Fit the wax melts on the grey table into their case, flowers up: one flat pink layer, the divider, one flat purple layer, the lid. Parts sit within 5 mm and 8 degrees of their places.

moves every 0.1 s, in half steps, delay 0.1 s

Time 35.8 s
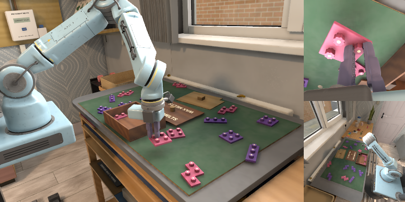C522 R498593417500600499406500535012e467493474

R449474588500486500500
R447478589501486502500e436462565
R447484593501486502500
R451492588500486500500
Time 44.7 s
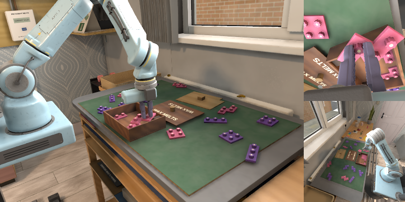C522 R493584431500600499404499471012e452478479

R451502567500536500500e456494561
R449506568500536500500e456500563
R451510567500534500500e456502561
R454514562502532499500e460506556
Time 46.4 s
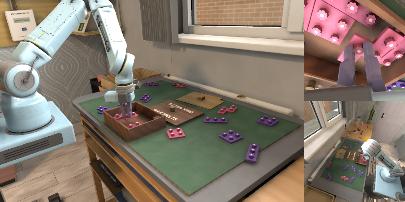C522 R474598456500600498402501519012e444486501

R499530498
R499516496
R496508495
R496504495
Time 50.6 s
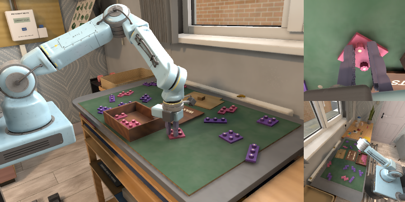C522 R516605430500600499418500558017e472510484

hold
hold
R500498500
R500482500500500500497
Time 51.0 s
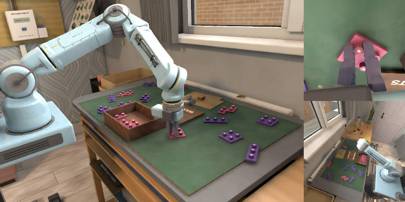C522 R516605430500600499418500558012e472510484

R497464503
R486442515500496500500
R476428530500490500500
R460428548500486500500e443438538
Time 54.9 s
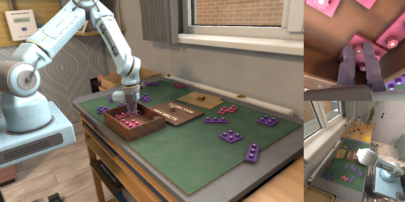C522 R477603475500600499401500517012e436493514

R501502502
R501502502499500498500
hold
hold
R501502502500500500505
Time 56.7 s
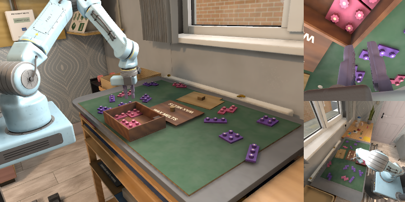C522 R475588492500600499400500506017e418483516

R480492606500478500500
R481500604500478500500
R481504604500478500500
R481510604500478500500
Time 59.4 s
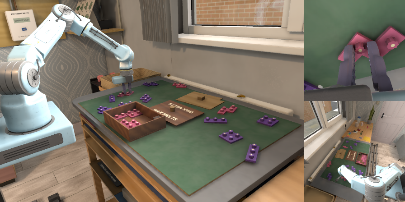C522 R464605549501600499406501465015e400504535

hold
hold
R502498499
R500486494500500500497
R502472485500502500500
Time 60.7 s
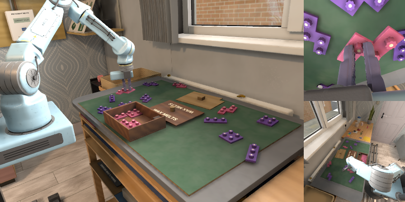C522 R469590515501600499401501486012e407487524

R513488404500518500500
R512488402500518500500
R513490404500516500500
R514492402498516501500
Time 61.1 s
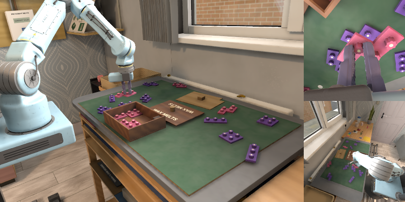C522 R471588496501600500400501498012e416482516

R515494404498518501500
R513498404500518500500
R512502409500516500500
R510508422500514500500
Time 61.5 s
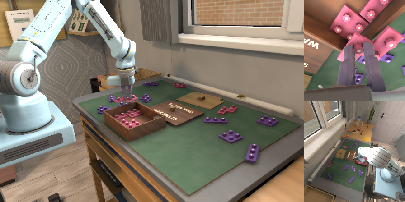C522 R475587473500600499401501512012e427479508

R507514448500510500500
R504516472500506500500
R502510491
R499504498
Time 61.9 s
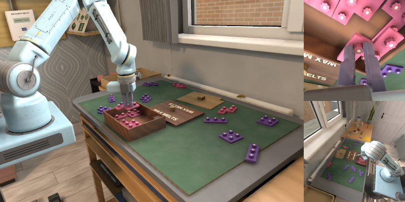C522 R476590465500600500401500517012e434481504

hold
hold
R500512500e505514511
R502524499498502501500e515524514
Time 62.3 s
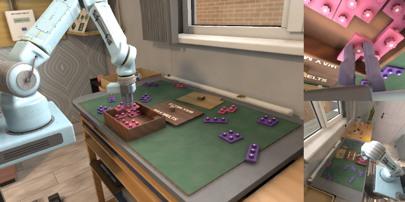C522 R476591465500600499401500517012e434482505

R502536499
R500540500
R500536500
R500524500
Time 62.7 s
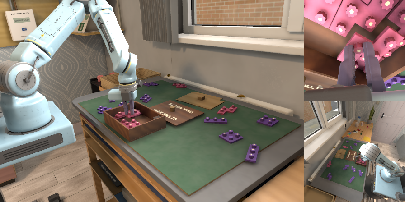C522 R476599465500600498402500518012e440488507

R500512500
hold
hold
hold
R500506500
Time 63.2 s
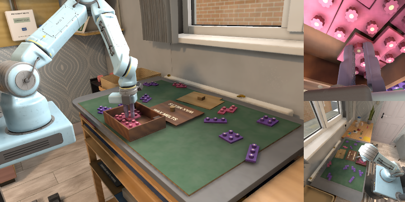C522 R476601465500600499402500518012e441489507

R500510500502500499500
R498510501
R494506502
R496504501
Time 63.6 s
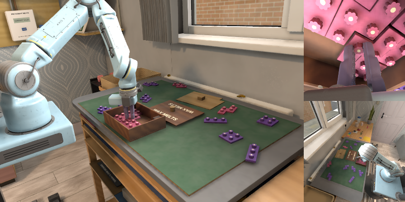C522 R475603465500600499402500518012e442490507

R500504500
hold
hold
R500502500500500500505
hold
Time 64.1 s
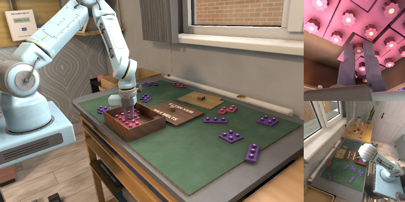C522 R475603465500600499402500518013e442490507

hold
hold
R500498500
R502496499
R504484501
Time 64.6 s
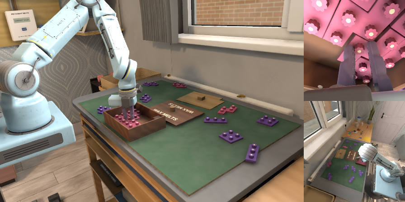C522 R475603465500600499402500518017e442490507

R506466500500498500500
R521454502500492500500
R550450506498482501500
R576456508496472501500
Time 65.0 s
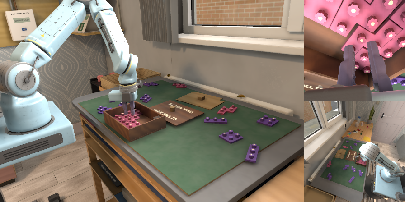C522 R479595466500600499401500513017e439485505

R590466508496468499500
R598476508496466499500
R599486510496464499500
R597492510496464499500e541534492
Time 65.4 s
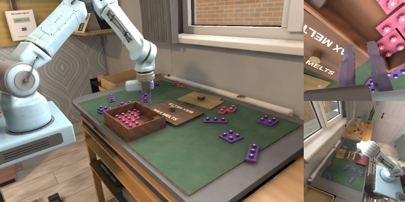C522 R499589468500600496401500489017e445488502

R600494512496464499500
R599498510495466497500
R598500508495466497500
R597504510497464497500
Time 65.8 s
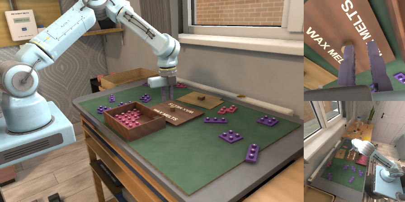C522 R520588470502600493407499463017e455496499

R600508512497464497500
R597510510497466497500
R599512510497464497500
R597516508497466497500
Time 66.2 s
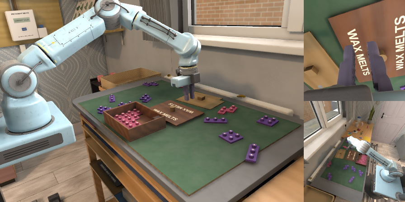C522 R541590473505599491420498440017e467508492

R590520508499468496500
R583524511499470496500
R573526507499474496500
R561532507499478496500
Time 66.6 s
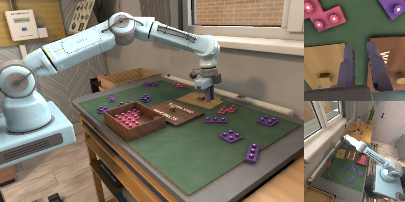C522 R560594475509599491437498422017e478525481

R539532503499486496500
R520530502501494498500
R507518502
hold
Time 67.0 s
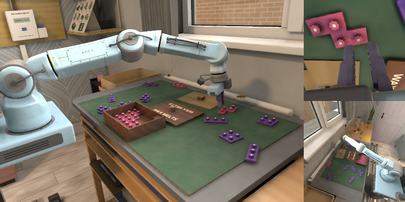C522 R567601476511599491444499417017e482534476

R501502502500500500500
hold
R500500500
hold
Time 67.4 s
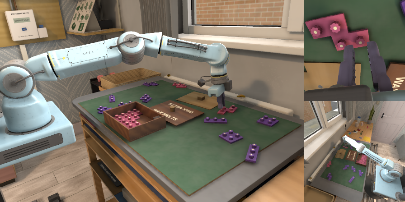C522 R568601476511599491444499417017e482535476

hold
R500510500
R500520500
R500522500
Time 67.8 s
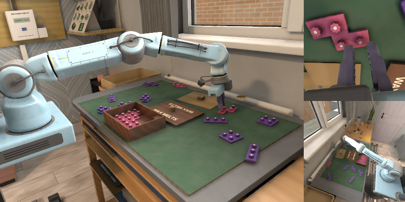C522 R567602476511599491444499417017e482536476

R500516500
R500510500
hold
hold
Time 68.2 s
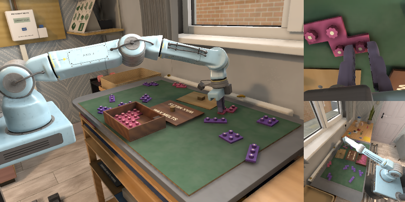C522 R567605476511599491444499417017e482537476

hold
R499500498500500500493
hold
hold
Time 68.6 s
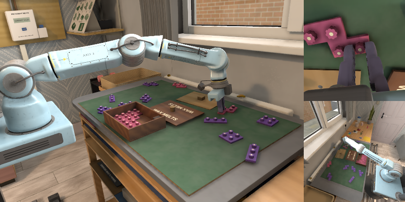C522 R567605476511599491444499417013e482537476

hold
R498492501500498500500
R493478498500496500497
R480466496500492500500
R462464493500484500500
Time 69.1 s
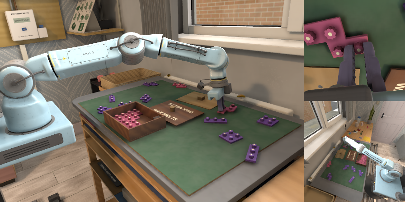C522 R566602475511599492446499416012e481531478

R449466490500478500500e463412538
R436468488500472500500
R426470485498468501500
R418472483498466501500
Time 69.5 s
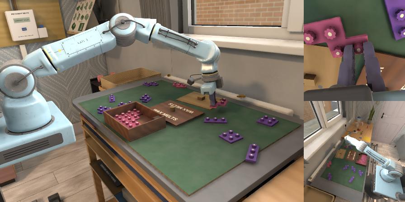C522 R555595473513599494462499408012e472510484

R418476483500466500500
R416478484500464500500
R416480484499464502500
R418482483499466502500
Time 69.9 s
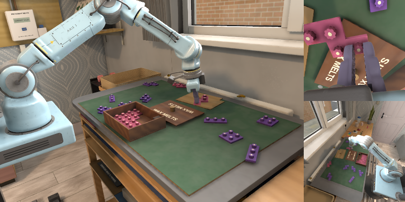C522 R537590469514599497488499401012e462491482

R419486481500466500500
R417486481500464500500
R418488483501464502500
R418492485501464502500
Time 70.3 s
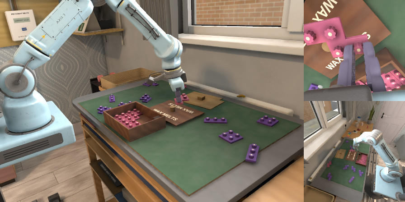C522 R519586465514599501514499401012e453477473

R418494483500466500500
R418496483498466501500e464458465
R418500483498464501500e468464464
R422508484501466502500e477472457
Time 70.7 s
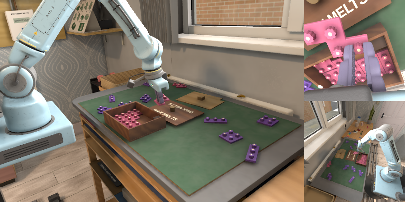C522 R501585461512599504540499408012e445467465

R428516484501470502500
R451522490500478500500
R475524495500488500500
R491518497
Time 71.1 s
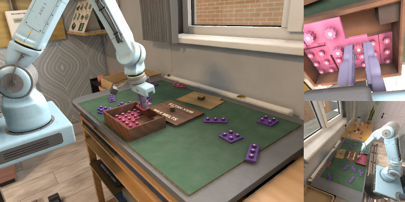C522 R488589458511599507557499418012e445465457

hold
hold
hold
R500512500
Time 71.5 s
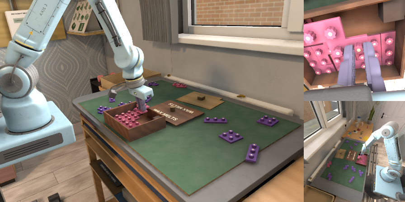C522 R487591458510599507558500418012e446466457

R500526500
R500538500
R500540500
R500534500
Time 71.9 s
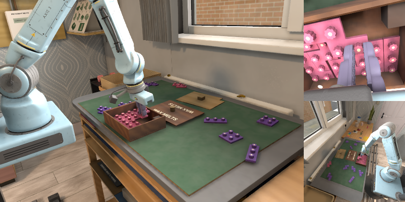C522 R487598458510599507558500418012e452470454

R500524500
R500512500
hold
hold
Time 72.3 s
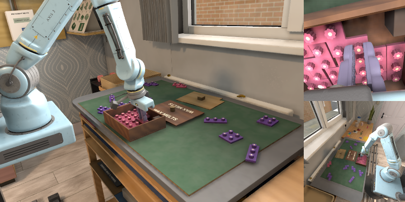C522 R487601458510599507558500418012e454473453

hold
R500502500
R500504500
R502506499
R501508502
R495508506
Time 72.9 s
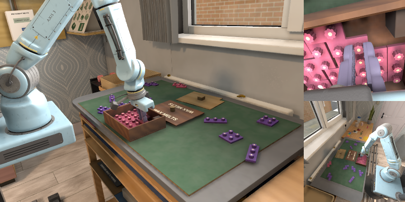C522 R487602458510599507558500418012e456474452

R492506509
R493504506
R499504502
hold
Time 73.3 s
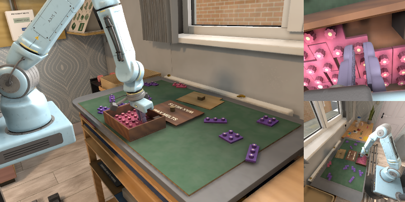C522 R486603459510599507558500418012e456474452

hold
hold
R500502500500500500505
hold
hold
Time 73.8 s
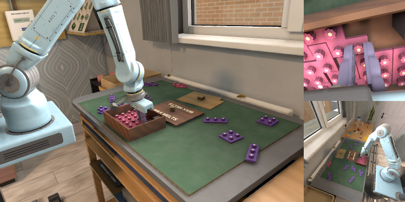C522 R486604460510599507558500418017e456474452

hold
R500498500
R499496502
R499484504
R501466504
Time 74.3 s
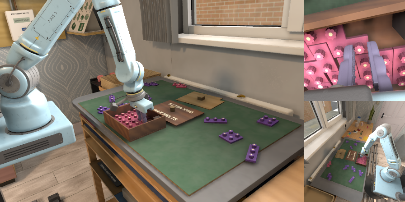C522 R486602460510599507558500418017e455473453

R507448517
R517436541500502500500
R525440563501504498500
R533452580
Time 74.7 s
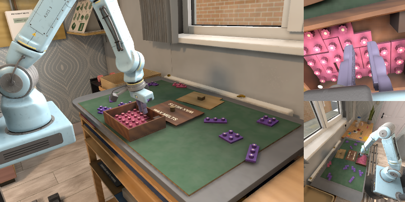C522 R488591466511599507557500418017e445467464

R537468589501504498500
R539478595501504498500
R538486593501504498500e489520568
R540492592501504498500e494526569
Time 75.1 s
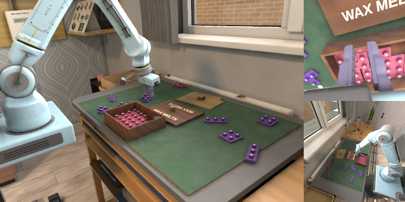C522 R496585485513599508555499416017e440469479

R540496597503504497500e498530563
R539498595503504497500
R541502594501504498500
R539504595501504498500
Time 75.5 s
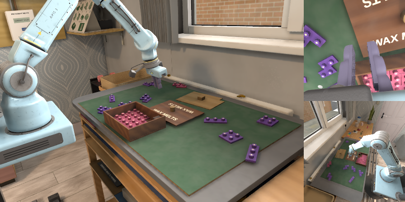C522 R505584506516598508552499415017e441476493

R540506597503504497500
R539508595503504497500
R540512592501504496500
R539514595501504496500
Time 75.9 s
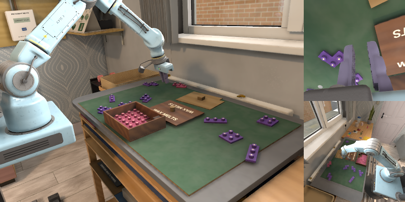C522 R515586529518598509549499413017e442487504

R539518595503504497500
R538518593503504497500
R540522592501504498500
R538526591501504498500
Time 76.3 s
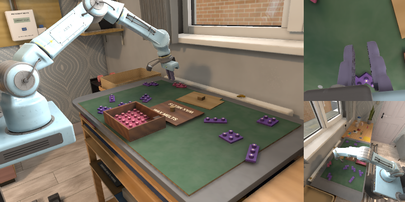C522 R523590550520597509547499411017e446504514

R536532585503504497500
R533536576
R525536555501502498500
R515534529
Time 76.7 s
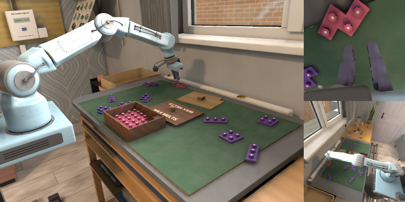C522 R529598566522597510545499411017e452525519

R505522511
hold
R500502500
hold
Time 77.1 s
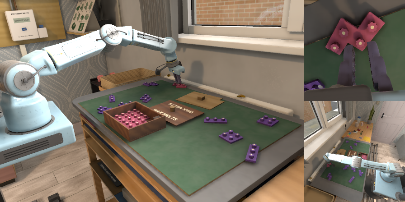C522 R530601568523597510545499410017e453529519

hold
hold
R500510500
R500520500501500498500
R500522500
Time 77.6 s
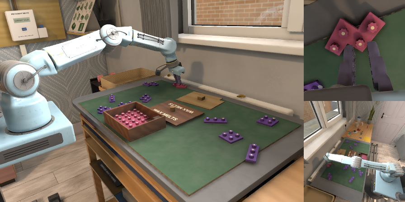C522 R530603568523597510545499411017e453529519

R501516502
R501510502
R500504500
hold
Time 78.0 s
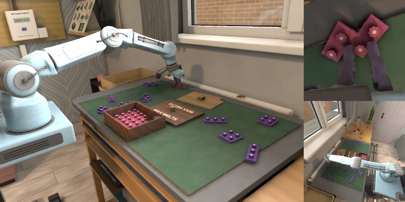C522 R530605568524597511545499410017e453531519

hold
R500500500501500502493
hold
R500500500500500500500
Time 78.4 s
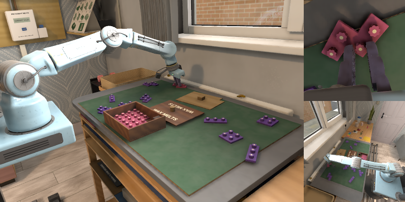C522 R530605568523597511545500410013e454531519

hold
R500498500
R499484496500500500497
R497468489500502500500
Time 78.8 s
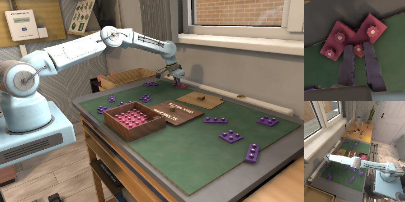C522 R530603567523597511544499410012e453529519

R488456466500506500500e474436504
R480452439500510500500
R474454420500512500500
R469462411498514501500
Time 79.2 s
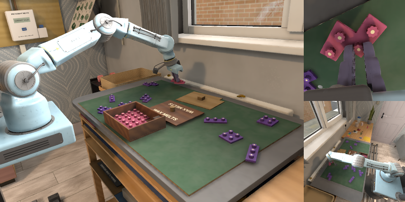C522 R526594556524597510538500408012e447511518

R468472407498514501500
R467476405500514500500
R466480402500516500500
R467482404498516501500
